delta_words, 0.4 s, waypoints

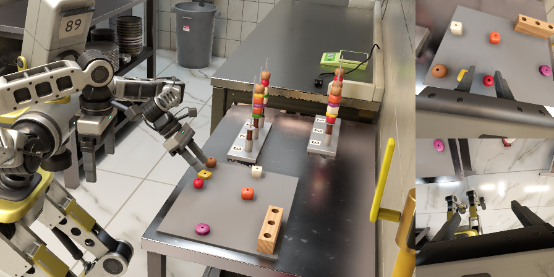R -203 536 902, 0 100 0, -14 0 -99, 110. L 14 730 1245, 68 71 -20, -29 0 -96, 42. Base. Camera 812, 2 46 89, 100 -5 0

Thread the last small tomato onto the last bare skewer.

R right 0 L left 7 down 7 near 18 tipaway 0 B500500500
